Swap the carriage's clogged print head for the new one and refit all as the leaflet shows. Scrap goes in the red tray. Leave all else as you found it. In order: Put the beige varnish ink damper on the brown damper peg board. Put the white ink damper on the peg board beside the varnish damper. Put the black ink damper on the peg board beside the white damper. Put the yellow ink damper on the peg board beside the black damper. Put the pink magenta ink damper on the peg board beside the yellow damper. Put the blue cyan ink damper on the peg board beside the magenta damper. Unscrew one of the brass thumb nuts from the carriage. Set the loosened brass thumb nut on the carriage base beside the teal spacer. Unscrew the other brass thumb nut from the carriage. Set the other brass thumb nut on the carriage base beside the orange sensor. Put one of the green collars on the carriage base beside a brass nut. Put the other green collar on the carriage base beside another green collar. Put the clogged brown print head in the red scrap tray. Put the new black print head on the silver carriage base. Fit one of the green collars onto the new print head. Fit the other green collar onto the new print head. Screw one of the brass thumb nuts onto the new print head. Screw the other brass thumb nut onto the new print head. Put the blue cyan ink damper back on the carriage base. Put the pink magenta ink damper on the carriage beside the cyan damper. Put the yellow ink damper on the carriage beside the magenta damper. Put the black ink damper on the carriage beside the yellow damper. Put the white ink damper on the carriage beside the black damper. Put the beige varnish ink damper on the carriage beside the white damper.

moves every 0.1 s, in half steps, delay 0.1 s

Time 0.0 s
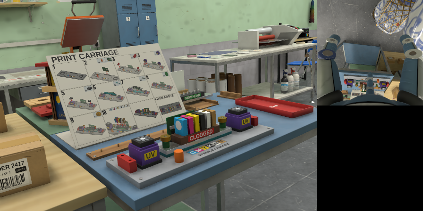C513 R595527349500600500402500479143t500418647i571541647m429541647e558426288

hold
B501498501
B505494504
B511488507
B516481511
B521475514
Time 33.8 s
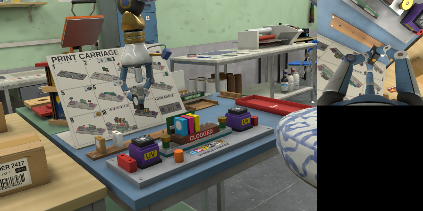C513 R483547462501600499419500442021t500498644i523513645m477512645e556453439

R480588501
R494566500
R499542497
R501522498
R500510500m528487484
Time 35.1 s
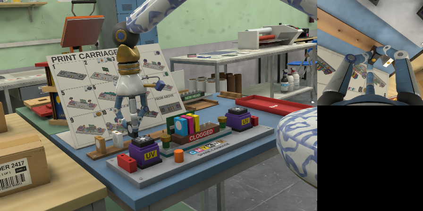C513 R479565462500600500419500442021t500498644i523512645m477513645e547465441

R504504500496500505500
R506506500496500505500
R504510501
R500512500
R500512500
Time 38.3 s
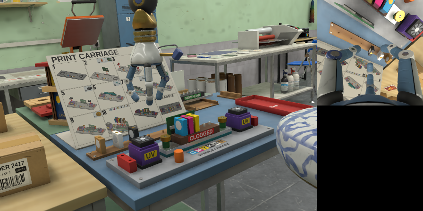C513 R493544456497600499419497442055t500466647i531518646m469518646e562447436

R601500453500500496500
R599512454
R594524456
R563538470
R526550488
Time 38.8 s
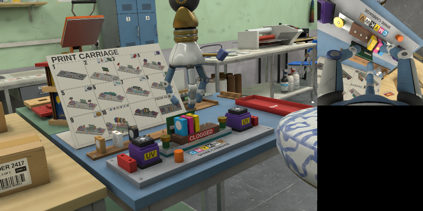C513 R519548443498600500419499442052t500466647i530517646m471517646e579433425

R504550500
R500540500501500498500
R501524498
R501514498
hold
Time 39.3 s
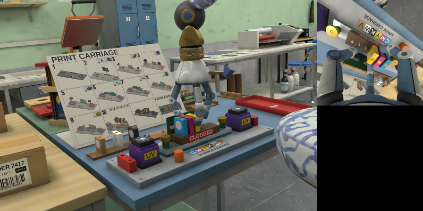C513 R520557443500600500419500442052t500466647i530517646m471517646e575436428

hold
Rt500502500m501499500
Rt500505500i497498500m504498500
Rt500505500
Rt500505500i497498500m504498500
Rt500505500i497498500m504498500
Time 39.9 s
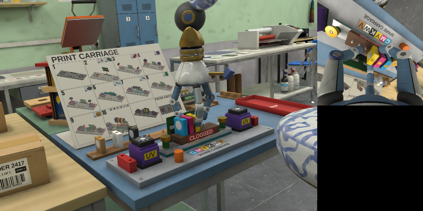C513 R520557443500600500419500442044t500472647i527516646m474515646e574436428

Rt500505500i497498500m499500500
Rt500505500i497498500
Rt500505500i497498501
Rt500505500i497498500
Rt500505500i496498500
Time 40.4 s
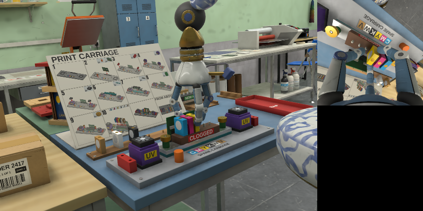C513 R520557443500600500419500442037t500480647i524513647m473515647e574436428

Rt500505500i500501500
Rt500505500
Rt500505500
Rt500505500
Rt500505500
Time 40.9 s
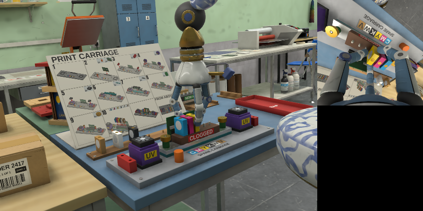C513 R520557443500600500419500442032t500488647i524514647m473515647e575436428

Rt500505500
Rt500505500
Ri499499500
Rt500504497i492496497m507496498
Rt500510493i483490493m516491494
Rt500512492i481490491m518490492
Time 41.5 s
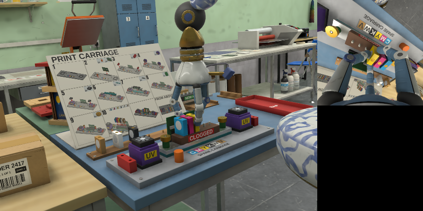C513 R520557443500600500419500442025t500494646i523513646m474514646e575436428

Rt500513492i479489490m520490491
hold
hold
Ri480490490
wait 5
R499496502
hold
Ri478489488m520490490
Rt500515490i476487486m523488488
Rt500517489i473486484m526487486
Rt500517488i472486483m527486485
R500488500
R500480500t500517489
R502476501t500515490i473486484m525487486
R500476500t500510495i480490490m519491492
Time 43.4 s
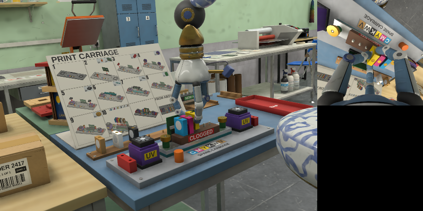C513 R520555443500600500419500442021t500496644i522511646m476513645e576435427

R500462500
R497444503m519491491
R482440525
R461448553t500513492i477489488m522489489
R439470571t500515490i474488485m525487487
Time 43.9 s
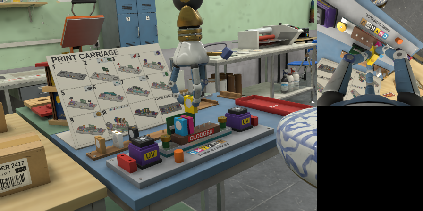C513 R518544445499600500419500442022t500495645i522511646m476513646e580433425

R427490575t500517489i472486483m527486485
R417502571
R412510563
R423536550t500516490
R439570537
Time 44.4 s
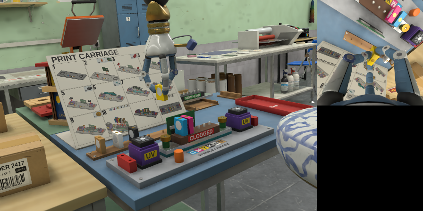C513 R499540463500600499419500442021t500496644i522511646m476513645e567444437

R460588521
R479594511
R492576503
R498550499
R501528498t500514491i473487485m526487486
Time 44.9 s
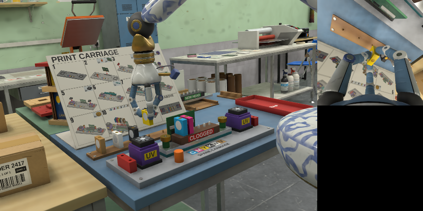C513 R489562469500600500419500442021t500496644i522511646m476513645e554459445

R500512500t500509495i480491490m520491491
R500504500
Ri479491490
hold
hold
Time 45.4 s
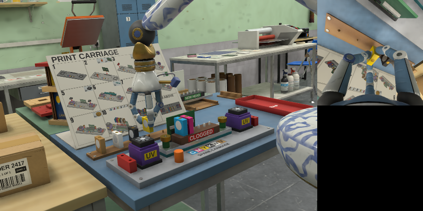C513 R489564469500600500419500442022t500495645i522511646m476513646e554460445

hold
R503502499
R503506499499500502500
R503508497499502504500
R503510497499502504500
R503510499
R500512500
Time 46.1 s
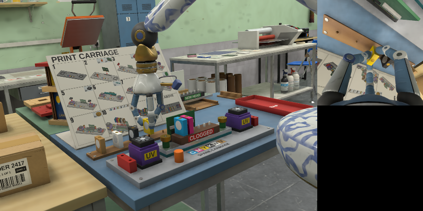C513 R490566469498600499418498442022t500495645i522511646m476513646e555460446

R500512500
R500510500
R500510500
R500506500
R500500500i478490488m521489489
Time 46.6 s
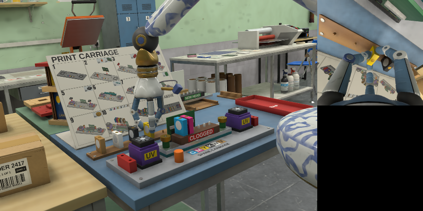C513 R490569469498600499418498442022t500495645i522511646m476513645e554461446

Rt500511494i476489487m523489488
R500500500
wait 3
Rt500509495i481491490m519491491
Rt500503498i492496497m507496497
Rt500499500i500501500m499500500
Rt500499500i501501500m499501500
Rt500498500i501501500m499501500
Rt500498500i501501500m499501500
Rt500493500i504502500m496503500
R500496500t500482501i510507500m491506500
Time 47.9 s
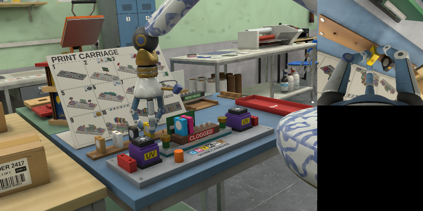C513 R490569469498600499418498442029t500492645i524513646m473514646e554461446

R500480500t500476501i511507500m489508500
R501460498t500482501i507505501m493505501
R503434497i501502500m498502500
R510412491t500497500i498500500m502500500
R522408476501498498500i497498500m503499500
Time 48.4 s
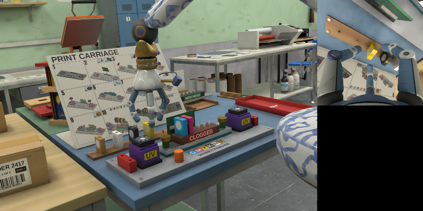C513 R490558468497600499418497442061t500467647i534520647m463521646e559454443

R536418460i496498500m504498500
R552444443i497498500m504498500
R565472430499500497500m504498500
R570492424500500496500m504498500
R570502422
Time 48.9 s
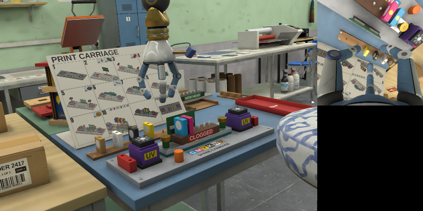C513 R503543455498600500419499442054t500466646i530517646m468518646e572439432

R566518429499498497500
R554534441
R532546465
R511548487
R501542498
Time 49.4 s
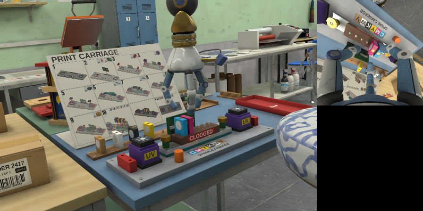C513 R516551440499600500419500441052t500466646i530517646m471517646e575436427

R500530500
R500518500
R500510500
hold
hold
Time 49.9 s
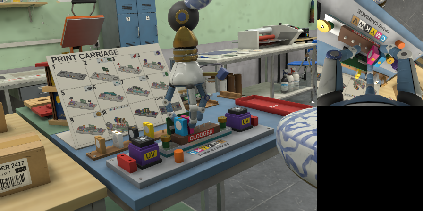C513 R516557440500600500419500441052t500466646i530517646m471517646e572437428

Rt500502500i498499500m502499500
Rt500505500i496498500m503498500
Ri496498500m503498500
Rt500504500i496498500m503498500
Rt500504500i496498500m503498500
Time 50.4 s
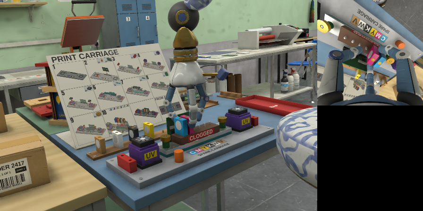C513 R516557440500600500419500441045t500471646i526515646m473516646e572437428

Rt500504500i496498500m503498500
Rt500504500i496498500m499500500
Rt500504500i501500500
Rt500504500
Rt500504500
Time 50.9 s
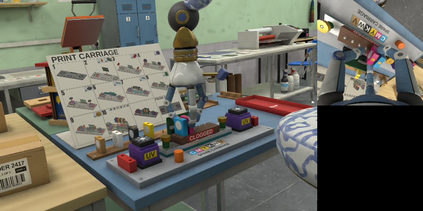C513 R516557440500600500419500441039t500478646i525514647m473515646e572437428

Rt500504500
Rt500504500
Rt500504500
Rt500504500
Rt500504500
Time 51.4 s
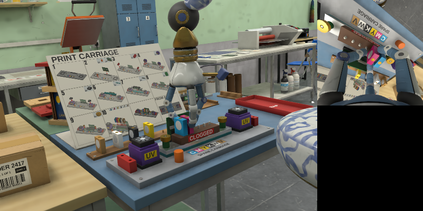C513 R516557440500600500419500441035t500484646i525514647m473515646e572437428

Rt500504500
Rt500504500
Rt500504500
Rt500504500
Rt500505500
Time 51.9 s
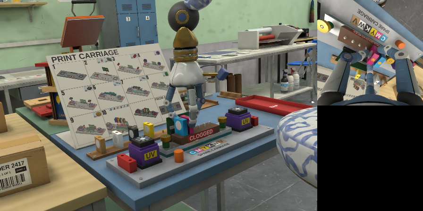C513 R516557440500600500419500441030t500491646i525514647m473515646e572437428

Rt500505500
Rt500501499i497498499m503499499
Rt500508495i486492495m513493496
Rt500516489i476487488m523487489
Rt500520486i471484483m528484484
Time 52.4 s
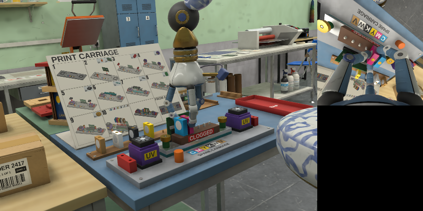C513 R516557440500600500419500441024t500495645i523512646m475513646e572437428

Rt500519487
Rm527486485
Rt500518488
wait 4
R500490500
R500480500
R500474500
R500474500
R499460502
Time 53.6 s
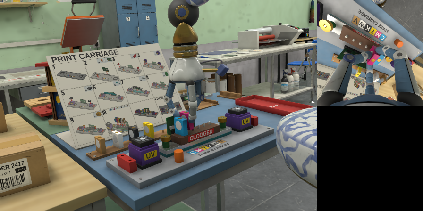C513 R516553440500600500419500441021t500496644i522511646m476512645e575436427

R498446506
R487444534
R471450564
R460470588t500517489i472486484
R459490598
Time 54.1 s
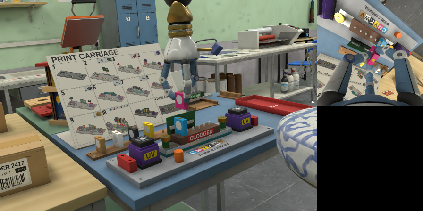C513 R512540449500600500419500441021t500496644i522511646m476512645e576436429

R459506598
R460518594
R466546579502502501500
R473574560
R483588539502500501500
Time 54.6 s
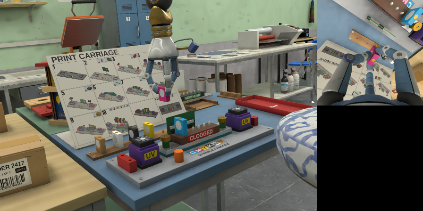C513 R502544471500600499419500442021t500496644i522511646m476512645e568446441

R493588519
R498568506
R498542499
R501520498
R501510498
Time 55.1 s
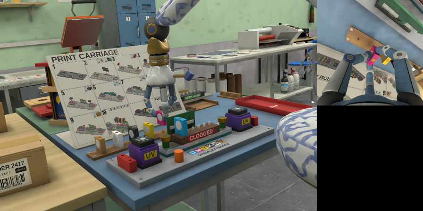C513 R500564477500600500419500442021t500496644i522511646m476512645e560456448

hold
Rt500516490i472486483m528486485
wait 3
R502502501
R503506499499500504500
R504510500496500505500
